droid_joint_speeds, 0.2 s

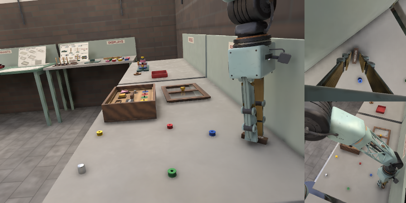R joints 66 44 93 -7 41 73, 344 -791 32, -6 -6 -100, -72 70 0, 36. Torso joints 22. Base. Camera -211 -519 328, 95 3 -31, 0 -100 -9

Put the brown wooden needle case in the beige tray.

[0.00, 0.00, 0.00, 0.00, 0.00, 0.00, 0.95, 0.000, 0.000, 0.000, 0.00]
